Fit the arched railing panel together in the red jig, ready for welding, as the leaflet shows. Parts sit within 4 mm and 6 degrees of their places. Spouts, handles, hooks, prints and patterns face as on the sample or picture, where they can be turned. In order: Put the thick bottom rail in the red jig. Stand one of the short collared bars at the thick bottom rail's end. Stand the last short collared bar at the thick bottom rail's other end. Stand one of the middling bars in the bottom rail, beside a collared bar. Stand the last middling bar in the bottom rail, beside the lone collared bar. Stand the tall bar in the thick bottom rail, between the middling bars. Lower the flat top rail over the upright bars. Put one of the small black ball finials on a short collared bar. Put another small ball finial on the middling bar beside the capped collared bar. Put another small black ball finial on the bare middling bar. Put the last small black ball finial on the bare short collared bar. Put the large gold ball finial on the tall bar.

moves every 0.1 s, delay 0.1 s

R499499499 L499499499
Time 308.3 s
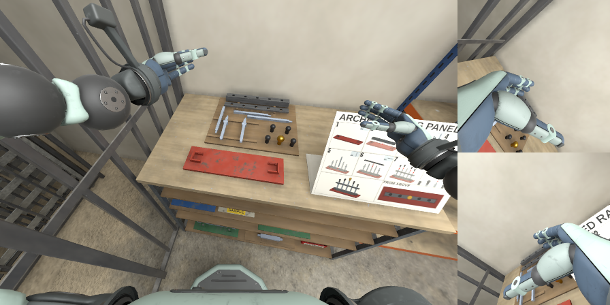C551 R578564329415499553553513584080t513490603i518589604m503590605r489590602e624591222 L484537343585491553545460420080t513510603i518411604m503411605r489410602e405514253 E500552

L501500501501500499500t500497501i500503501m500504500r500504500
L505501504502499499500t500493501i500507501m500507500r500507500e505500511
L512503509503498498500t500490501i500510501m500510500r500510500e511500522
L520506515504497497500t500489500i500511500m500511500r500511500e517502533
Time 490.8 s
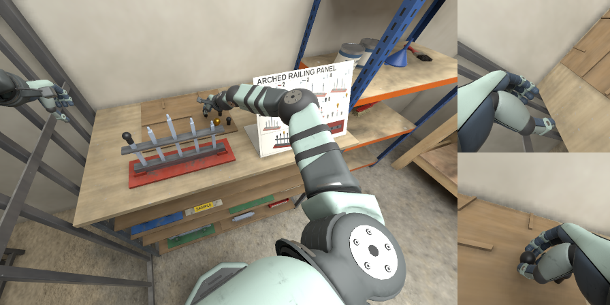C551 R475628415449585510503490599019t513522604i518554605m503554605r490548602e542565335 L392575347501599515530515406045t513490604i518432605m503432605r489431602e423517248 E470552

R487471481500495499500t502513497i500491498
R483470476499494499500
R479469472499493499500
R475468471499492499500i499491497
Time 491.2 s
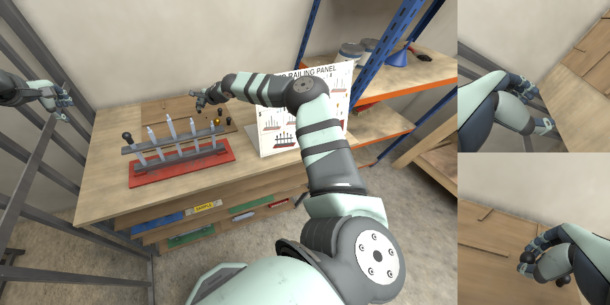C551 R468616406449586505495491599018t513523604i518554606m503554605r490548602e544556333 L392575347501599515530515406045t513490604i518432605m503432605r489431602e423517248 E470552

R474467471499492499500
R474467471499492500500
R475467471500492500500
R477469469500491500500e493486494
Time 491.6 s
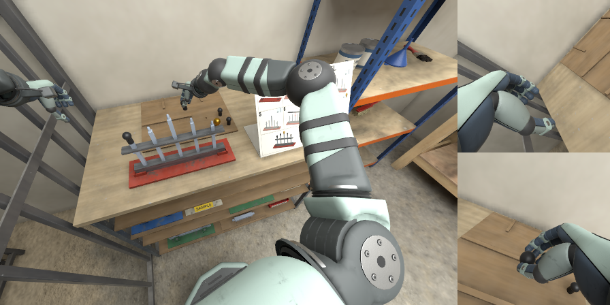C551 R457602394450586498483492598018t513522604i518553606m503554605r490548602e542547331 L392575347501599515530515406045t513490604i518432605m503432605r489431602e423517248 E470552

R478470467500491501500e495488495
R480472464500492501500e495487494
R483474462500492500500e497486493
R486477459500492500500
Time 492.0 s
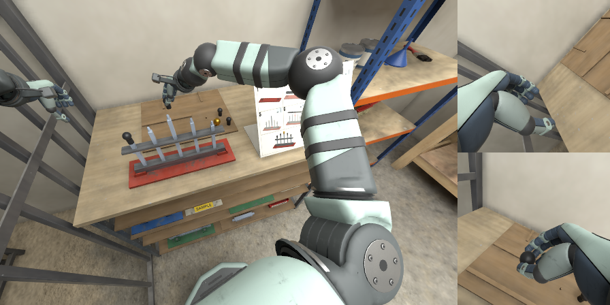C551 R447589379450586492470492595018t513522604i518553605m503554605r490548602e540540328 L392575347501599515530515406045t513490604i518432605m503432605r489431602e423517248 E470552

R489480456500492501500
R492484455500493501500
R494487457501493501500
R496490461501494501500
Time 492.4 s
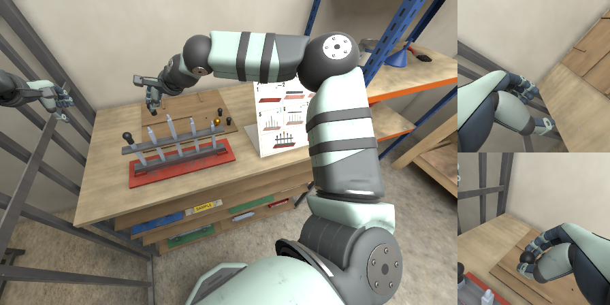C551 R442582360450586486460491591018t513522604i518553605m503554605r490548602e542534324 L392575347501599515530515406045t513490604i518432605m503432605r489431602e423518248 E470552

R498493469500496501500
R500496478500497500500
R501497487500498500500
hold
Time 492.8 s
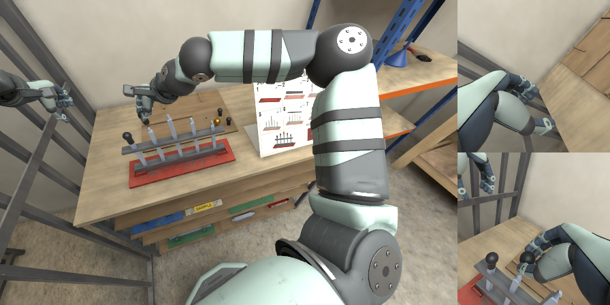C551 R441579348450585484454490588018t513522604i518553605m503554605r490548602e544530322 L392575347501599516530515406045t513490604i518432605m503432605r489431602e423518248 E470552

hold
hold
R500500499
R500501499
R501502499
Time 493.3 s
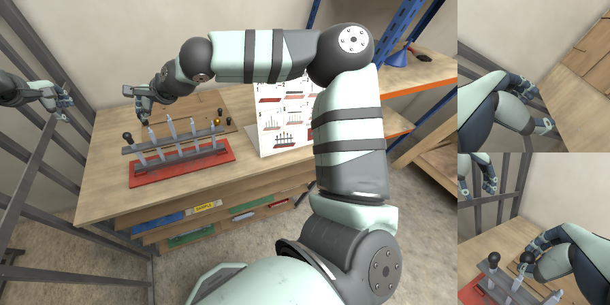C551 R441579348450585484454490588018t513522604i518553605m503554605r490548602e544530322 L392575347501599515530515406045t513490604i518432605m503432605r489431602e423518248 E470552

R501504499
R501504499t501513496
R501504500
R501504500
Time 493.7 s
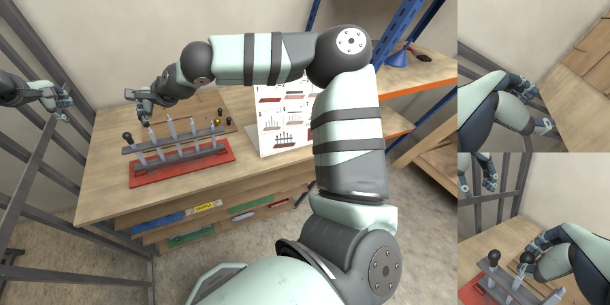C551 R441581348450585484454490588018t513522604i518553605m503554605r490548602e544531323 L392575347501599516530515406045t513490604i518432605m503432605r489431602e423518248 E470552

R501504499
R501505498
R501505499
R500504499
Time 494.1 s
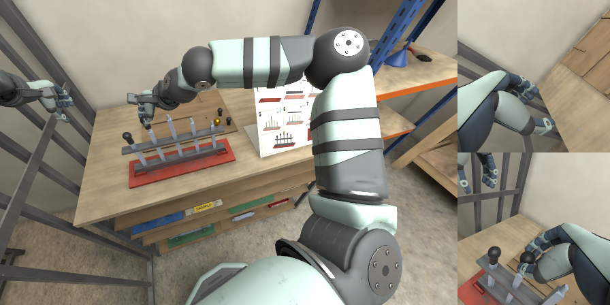C551 R442584348450585484454490588018t513522604i518553605m503554605r490548602e544532323 L392575347501599516530515406045t513490604i518432605m503432605r489431602e423518248 E470552

R500504499
R501504499
R501504499
R501504498
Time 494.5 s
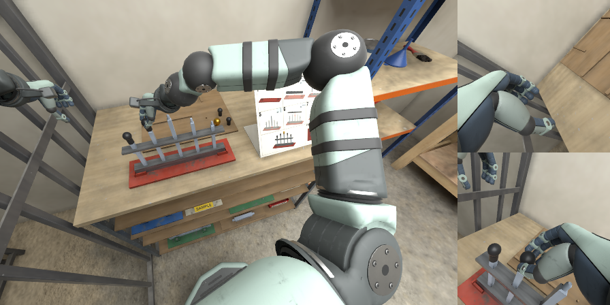C551 R442586348450585484454490588018t513522604i518553605m503554605r490548602e544533324 L392575347501599516530515406045t513490604i518432605m503432605r489431602e423518248 E470552

R500503498
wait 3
Rt500507499i500495499m500498500
R501500499t500499500i500499500m500499500
Ri500501500m500501500r500501500
